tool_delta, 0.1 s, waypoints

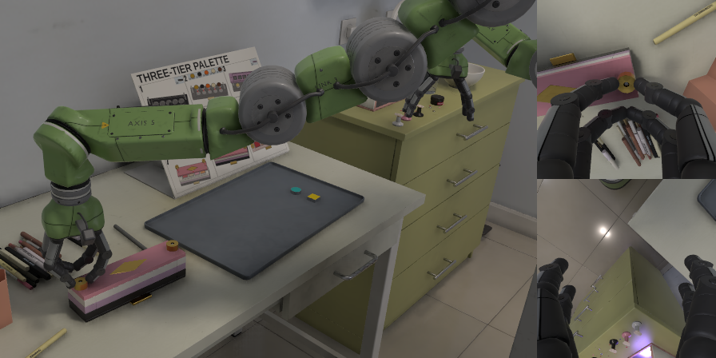R 442 491 1425, 0 100 0, -100 0 -2, 126, tips 18 -74 147, 18 74 147, -18 74 147, -18 -74 147. L -283 622 872, -3 100 6, -87 0 -50, 15, tips 19 15 146, 18 -16 146, -18 -5 142, -18 7 142. Base. Camera 695, 3 44 90, 100 -6 0

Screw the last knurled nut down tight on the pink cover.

R500500500 L505487500506500590486t500486494i500520491m500508496r500492496 B501500500
